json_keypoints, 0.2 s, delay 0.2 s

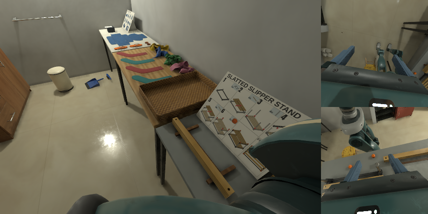R 95 -417 1043, -1 78 -63, 100 1 0, 78. L 399 318 1144, 0 0 -100, 0 -100 0, 110. Base. Camera 105 -36 1408, 67 -32 -67, -43 -90 0
{"right": {"points": [95.4, -509.9, 1118.3, 45.5, -416.8, 1043.0, 143.6, -416.2, 1042.8]}, "left": {"points": [399.5, 318.4, 1264.2, 399.5, 253.3, 1144.2, 399.4, 383.3, 1144.2]}, "base": [0.0, 0.0, 0.000]}

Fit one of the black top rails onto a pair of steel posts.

{"right": {"points": [95.4, -510.0, 1118.0, 45.5, -416.9, 1042.9, 143.7, -416.2, 1042.6]}, "base": [31.9, 0.0, 0.000]}
